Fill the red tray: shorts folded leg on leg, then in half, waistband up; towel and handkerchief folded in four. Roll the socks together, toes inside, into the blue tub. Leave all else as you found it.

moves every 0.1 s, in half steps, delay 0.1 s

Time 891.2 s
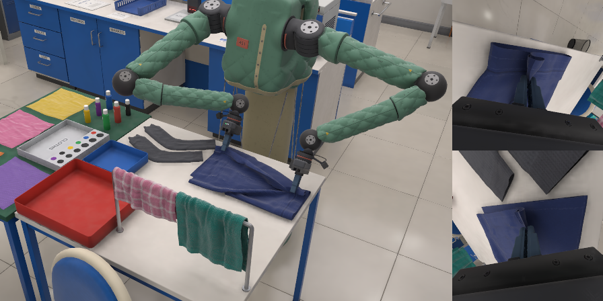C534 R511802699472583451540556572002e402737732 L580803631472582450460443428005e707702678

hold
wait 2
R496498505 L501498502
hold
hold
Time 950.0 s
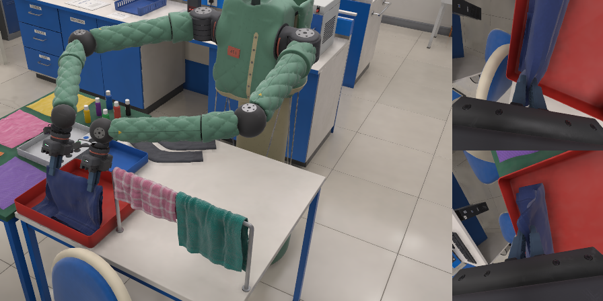C534 R357774607481592465544540580009e357702752 L396774586481592465545540580008e534710613

R518528534504500499500e501514502 L519528533503500500500e496522505
R518526531e502512499 L520526530504500499500
R517522527502500499500 L517520527
R515520524502500499500 L516520525
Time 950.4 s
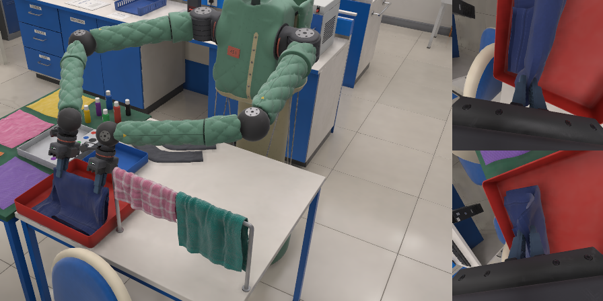C534 R361781614482592466545538581009e356703757 L400781593481593467545538581008e537713613

R512514519 L513512518
R510508513 L508508511502500499500
L505504506
hold
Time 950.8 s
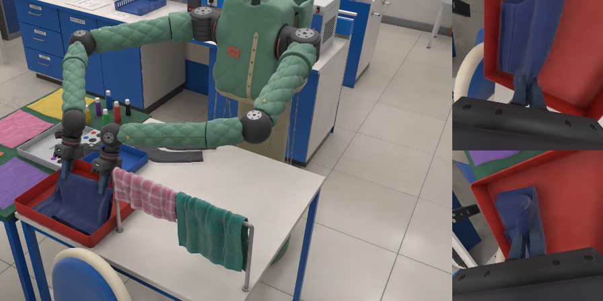C534 R362784617482593467545538581009e356704758 L401784595482593468545537581008e538715613

L504496502
hold
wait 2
R504496502 L506496501
R506496501 L507496500
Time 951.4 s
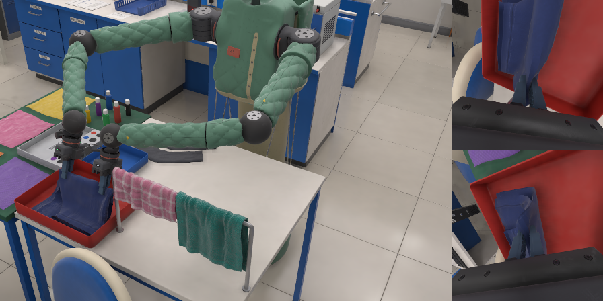C534 R362784617482593467545538581009e356704758 L402784595482593468545537581008e538715612

hold
L504496499
hold
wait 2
R504498505502500499500 L505498504
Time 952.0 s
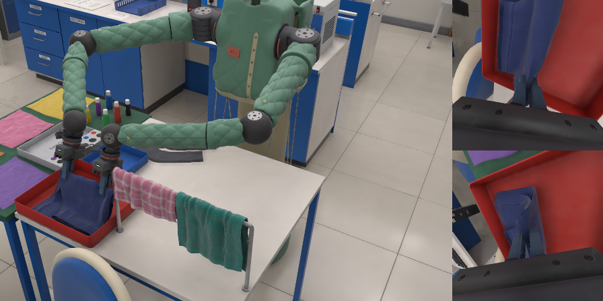C534 R363784617482593467545538581009e356704758 L402784595482593468545537581008e538715612

R506502508 L506502508502500499500
R507508512502500499500 L508510511503502498500
R508514517504500499500 L509514516503504498500
R511520522506500498500 L510518520503504498500
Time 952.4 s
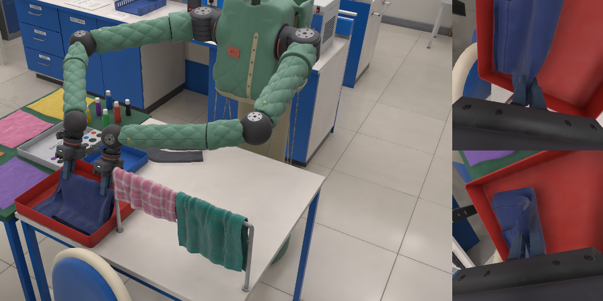C534 R363786619483593469545536582009e356705759 L403786597483594470547535581008e539717612

R512522523506500498500 L511520522502504496500
R512524523505500496500 L512524523504506495500e486516511
R512524523505500496500 L511524524504506495500e484516512
R511524524506500498500 L511524524505504496500e484520512
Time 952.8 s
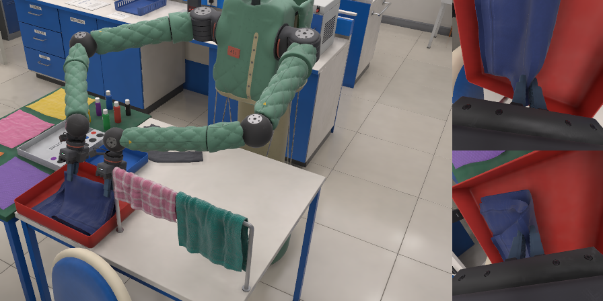C534 R366793624486595473546531583009e356707761 L405793603485595473552531580008e539719613

R511522524506500498500 L512524523505504496500
R512524523508500497500 L514524522505506496500
R512524523508500497500 L512524523506506495500
R511524522506500498500 L511524522506506495500
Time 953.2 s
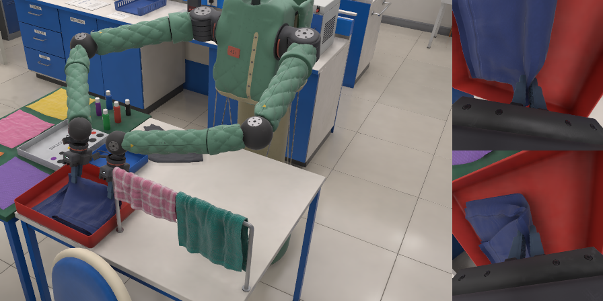C534 R368799629488597478547526585009e356709762 L407799607487597477556526579008e539722614

R511524522505500496500e504512489 L511524522506506495500
R510520520505500496500 L513522520505506496500
R510516517506500498500 L510518517505504496500
R510512513 L510512513
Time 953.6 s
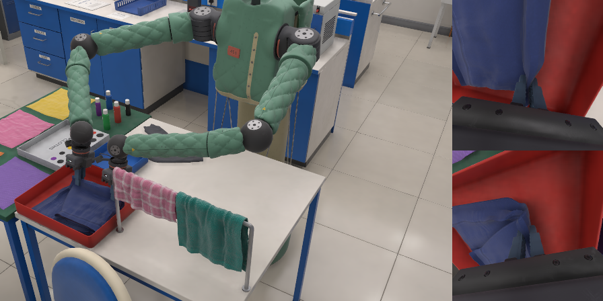C534 R369803632490598481547522585009e356710762 L409803611489597481559522578008e540726614

R507508510502500499500 L507508510503502498500
R505502506502500499500
hold
hold
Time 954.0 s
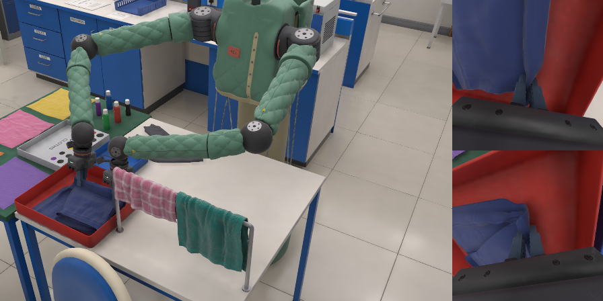C534 R370805633490598482547521586009e356711763 L409805612490598482560521577008e540727615

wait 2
R504498505502500499508 L505498504
R506500508503500498516 L508500507502500499517
R508500511504500499500 L508502511505500496500
R510498513506500498514 L511500514506502495528e484506509
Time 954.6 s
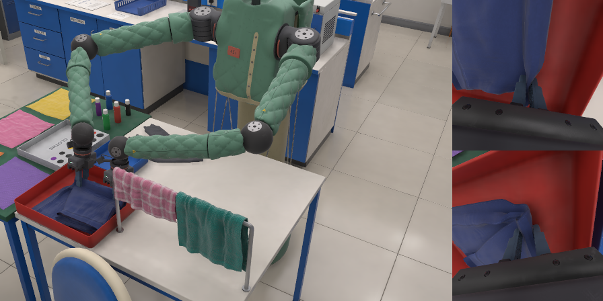C534 R371805635491598484547519586025e356711763 L410805613491598483560519578019e540727615

R511494514508500497500 L510496517508502497500e488504507
R510490517509500496497 L510490517509500496500
R510482517511500494490 L509482516511500494500
R510474513511500494500 L510474513509500496500
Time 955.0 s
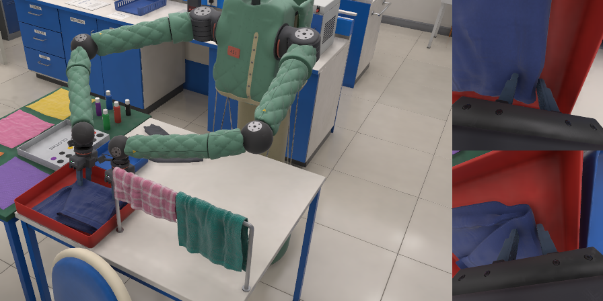C534 R372804638494599490548511587026e355710763 L412804616494599490561512578036e540727615

R508472507505500496511 L506472508505500496500
R505472504502500499513 L505474504502500499503
R502472503 L504472505
R504472502 L504472502500500500504
